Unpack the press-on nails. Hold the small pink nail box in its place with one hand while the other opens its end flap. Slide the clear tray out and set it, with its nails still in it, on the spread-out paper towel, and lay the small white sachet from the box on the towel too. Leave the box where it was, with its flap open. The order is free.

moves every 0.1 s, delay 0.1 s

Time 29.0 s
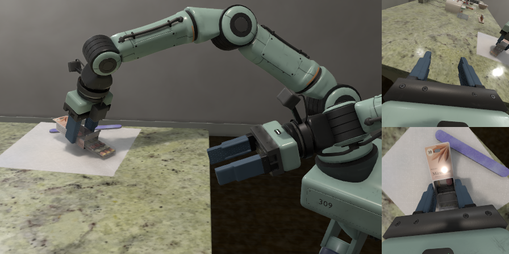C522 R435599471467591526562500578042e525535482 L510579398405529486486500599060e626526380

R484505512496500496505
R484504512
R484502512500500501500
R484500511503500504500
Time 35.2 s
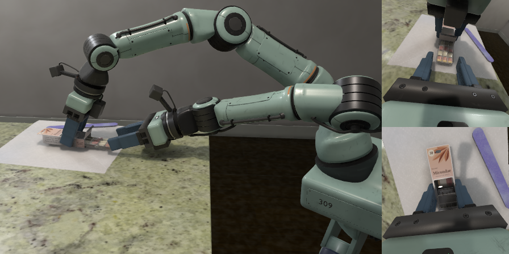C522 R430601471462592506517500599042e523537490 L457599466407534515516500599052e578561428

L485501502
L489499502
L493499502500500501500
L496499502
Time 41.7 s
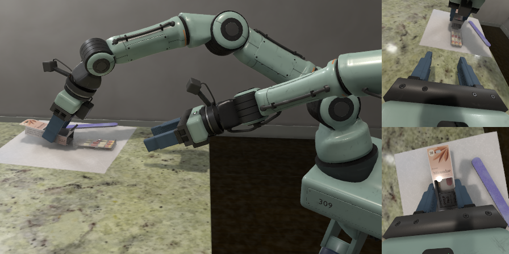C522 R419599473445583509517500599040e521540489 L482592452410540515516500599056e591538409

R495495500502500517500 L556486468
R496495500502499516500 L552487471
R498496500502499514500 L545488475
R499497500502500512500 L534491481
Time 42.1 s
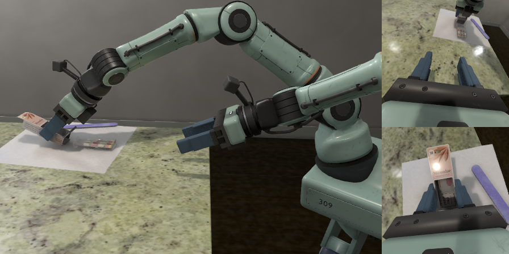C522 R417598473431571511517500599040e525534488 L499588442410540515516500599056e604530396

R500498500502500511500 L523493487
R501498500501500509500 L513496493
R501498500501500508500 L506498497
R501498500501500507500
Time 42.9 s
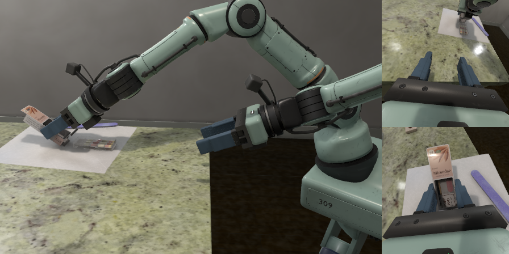C522 R417596473419557514516500599040e529529483 L507585437410540515516500599056e613525391

hold
hold
hold
hold
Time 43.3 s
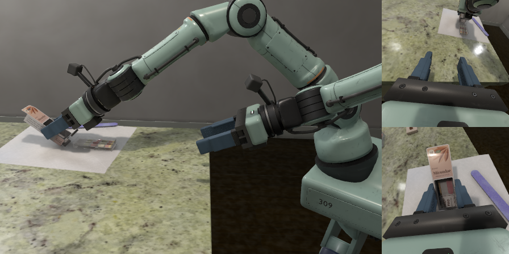C522 R418596473418556513516500599040e530529483 L507585437410540515516500599056e613525391

R499501500500500498508 L502500497
R498501500499500496500 L504500493500499500500
R497502501499500493500 L509500487500498500500
R496503501499500490500 L514501481500496500500e514494496
R494504500498500487500 L519501475500495500500
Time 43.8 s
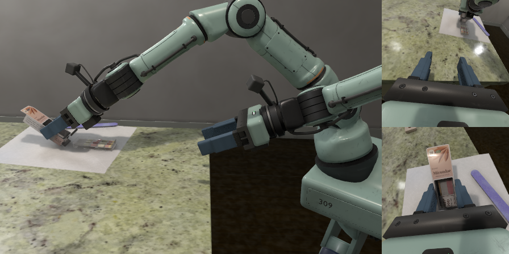C522 R417597473420559513516500599041e529529484 L508585435410540514515500599056e614525390

R493505500498500486500 L523502469500494500500
R491504501498500487500 L526502464500494500500
R490505501498499488500 L528502462500494500500
R487503501499499491500 L528501461500493500500
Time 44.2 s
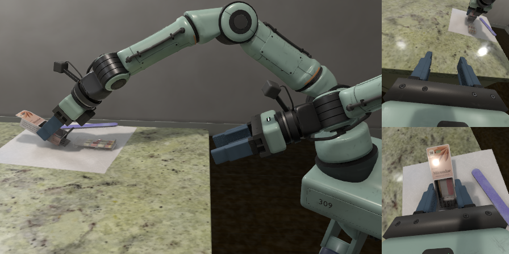C522 R415598473429569512517500599041e525534486 L514586427409540509510500600056e621523387

R486502502499499494500 L528502462500493500500
R484501502 L525502467500494500500
R484501503 L521502472500495500500
R487500502 L516501479
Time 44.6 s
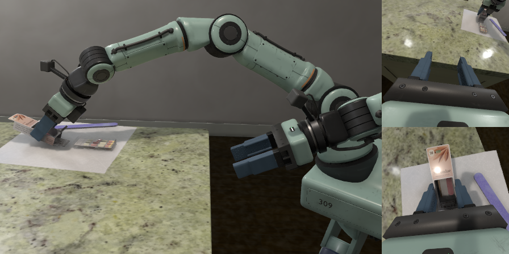C522 R411599474435575511516500599041e520542487 L523586414408540502502500600056e631520384

R490500502 L511500485500497500500
R494500501 L506501491
hold
hold
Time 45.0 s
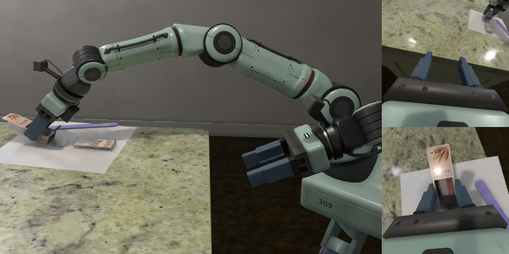C522 R407599475435575511516500599041e518547486 L527587409408540499499500600056e636519383

hold
L500500500
hold
R500499500
R501497499
R502493496500500499500
R505489490500499498500
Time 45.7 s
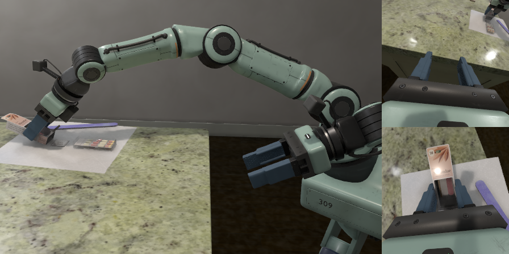C522 R407599475435575511516500599041e518547486 L527587408408540499499500600056e636519383

R510487481499498497500
R516486472499497495500
R523488463500496494500
R530492456500495493500
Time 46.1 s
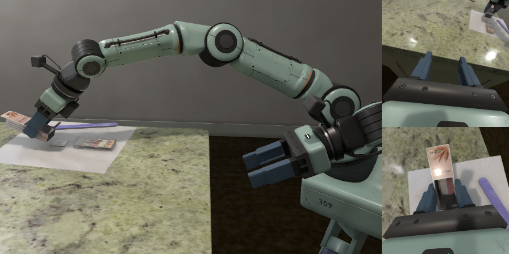C522 R409595470437577509514500599041e518545485 L527587408408540499499500600056e636519383

R536496450500494493500
R541500447500493492500
R543502446500493492500
R545503445500493492500
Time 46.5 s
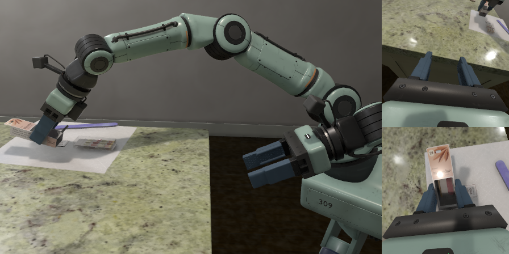C522 R419593455442582505508500600041e522540481 L527587408408540499499500600056e636519383

R545503445500493492500
R546503445500492492500
R546503444500492492500
R546503444500492492500
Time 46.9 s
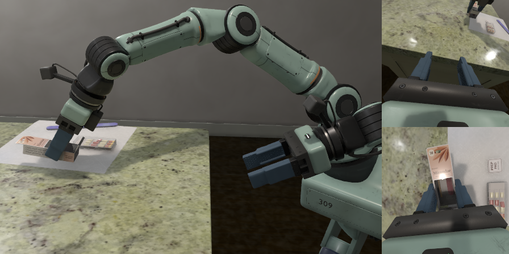C522 R433594437449586501500499600041e526535476 L527587408408540499499500600056e636519383

R545503444500493492500
R545504446500493492500
R542506449501493493500
R539508453501494494500
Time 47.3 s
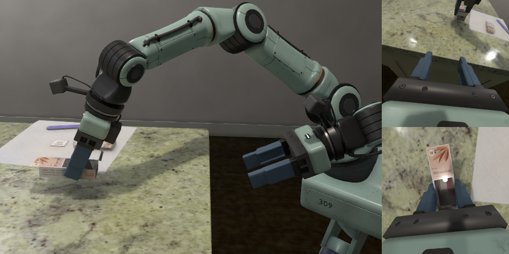C522 R447595419457590497492500600041e528534470 L527587408408540499499500600056e636519383

R533510460500496496500
R526511468500498497500
R519511477
R513509485500499499500
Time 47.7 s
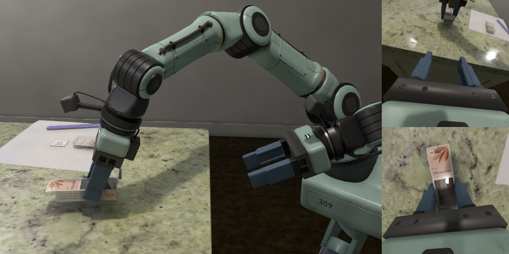C522 R458598405462592495487500599041e529535464 L527587408408540499499500600056e636519383

R507506491
hold
R502502498
hold
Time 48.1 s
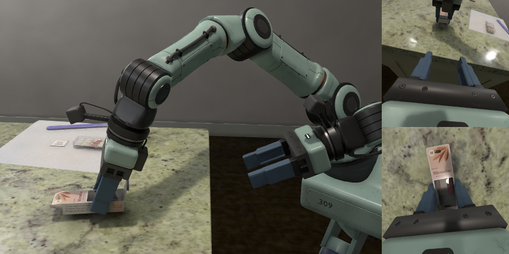C522 R461600401463593495486500599041e529536462 L527587408408540499499500600056e636519383

hold
hold
R499501500
R499502500
R500505500500500499500
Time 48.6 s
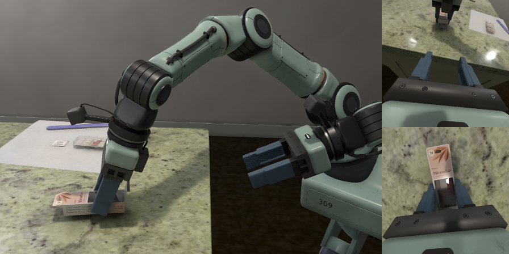C522 R461600401463593495486500599041e529535462 L527587408408540499499500600056e636519383

R500507500
R500507500
R500506500500500499500
hold
